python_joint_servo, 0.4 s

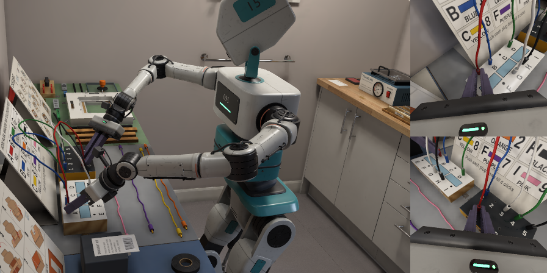R joints 91 48 -105 102 -116 34 32, 603 -127 64, 58 41 -70, 59 -81 1, 11. L joints 91 45 -104 79 -81 32 -8, 678 189 70, 56 -43 -71, -61 -79 -1, 11. Torso joints 353. Base. Camera 768 1420 840, -34 -86 -39, -94 33 10
right.servo_j([1.586, 0.834, -1.831, 1.774, -2.019, 0.601, 0.562])
right.gripper.move(0.011)
left.servo_j([1.585, 0.779, -1.816, 1.373, -1.420, 0.564, -0.131])
left.gripper.move(0.011)
torso.move(0.353)
base.move(0.000, 0.000, 0.000)

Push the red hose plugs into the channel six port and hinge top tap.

right.servo_j([1.569, 0.789, -1.863, 1.708, -1.935, 0.625, 0.494])
right.gripper.move(0.000)
left.servo_j([1.543, 0.728, -1.828, 1.294, -1.387, 0.613, -0.172])
left.gripper.move(0.000)
torso.move(0.350)
